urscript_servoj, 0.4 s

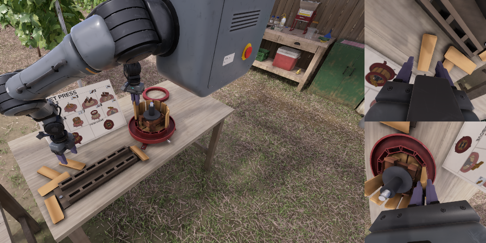R joints 82 6 -123 78 -56 -1 -135, 459 -36 986, 0 0 -100, 87 50 -1, 11. L joints 52 41 -96 59 -48 -9 -44, 454 376 847, 0 -1 -100, -49 87 -1, 59. Torso joints 656. Base. Camera -317 477 1610, 49 -60 -63, -73 -68 8
servoj([1.4293, 0.0961, -2.1423, 1.3648, -0.9753, -0.0234, -2.3647]) # right
rq_move(225) # right
servoj([0.8991, 0.7190, -1.6700, 1.0312, -0.8407, -0.1487, -0.7754]) # left
rq_move(95) # left
set_torso([0.656])
set_base([0.000, 0.000, 0.0000])

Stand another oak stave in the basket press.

servoj([1.4282, 0.0968, -2.1415, 1.3636, -0.9747, -0.0218, -2.3631]) # right
rq_move(255) # right
servoj([0.8979, 0.7063, -1.6723, 1.0089, -0.8397, -0.1435, -0.7802]) # left
set_base([0.000, 0.000, 0.0002])
